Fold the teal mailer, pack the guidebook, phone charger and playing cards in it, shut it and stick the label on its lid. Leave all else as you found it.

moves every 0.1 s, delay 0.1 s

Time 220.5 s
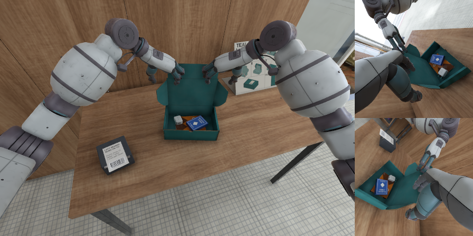C549 R546601391499592539401494511081t521508653i530609655m505609654e621603285 L486602393501593538400500503075t521490653i530394655m506394654e390600306 E502548

R489496501505514513500m500506500 L465490496
R489497502505514513500 L473493497
R489498502505514513500 L485497498
R490499502505514513500
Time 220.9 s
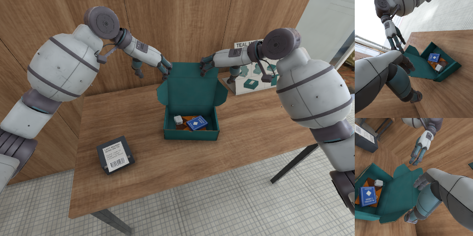C549 R541597391492589546407477528096t521500653i530616655m506617654e621611280 L473596391502593538400500504076t521490653i530394655m506393654e383596303 E502548

R491498502505514513500
R490498502505514512500m500500501
R489498502505514512500
R488498502506514512500m500499500
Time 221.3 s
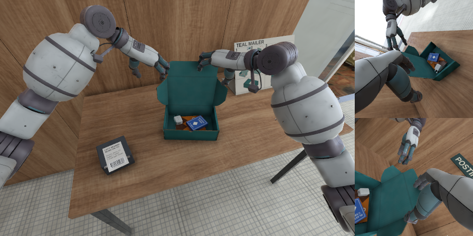C549 R537596393487583553420459544096t521500653i530616655m506617654e616620273 L472595391502593537400500504076t521490653i530394655m506393654e382596302 E502548

R488498502506515513500
R488499502505515513500
R489498501505515512500
R489498502505514512500
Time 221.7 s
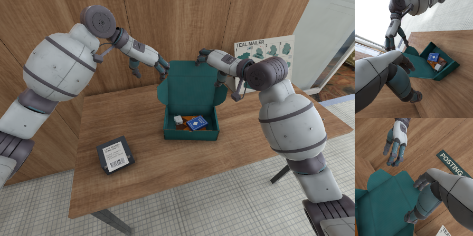C549 R532595394484577562439443555095t521500653i530616655m506616654e605632267 L472595391502593537400500504076t521490653i530394655m506393654e382596302 E502548

R488498502505514512500
R488500502505515512500
R488499502505515512500e447525483
R487500502505515512500e453520484
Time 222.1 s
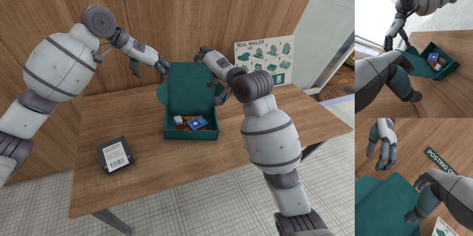C549 R528594395484571569458432560096t521500653i530616655m506616654e585645262 L472595391501593537400500504076t521490653i530394655m506393654e382596302 E502548

R486500502505515512500e453517485
R484504501505514511500e450516484
R480508501504510507500e463511487
R480512500502506504500e482506490
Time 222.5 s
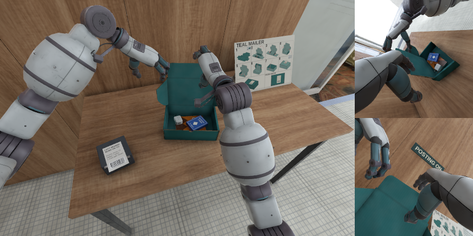C549 R522594396487562577486422561096t521500653i530616655m506616654e566652256 L472596391501593537400500504076t521490653i530394655m506393654e382596302 E502548

R488511493e503503490
R496507482e520502488
R500505469e533502482
R499506461e539501478
